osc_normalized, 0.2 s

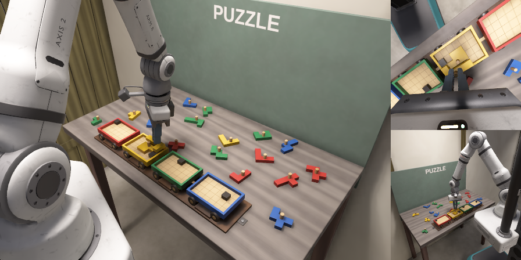R 380 246 73, -12 3 -99, 26 97 0, 8. Base. Camera 115 -399 589, 43 69 -58, 84 -55 -3

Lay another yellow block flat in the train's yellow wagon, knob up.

[-0.001, 0.001, -0.031, 0.000, 0.000, 0.000, 1.00, 0.000, 0.000, 0.000]
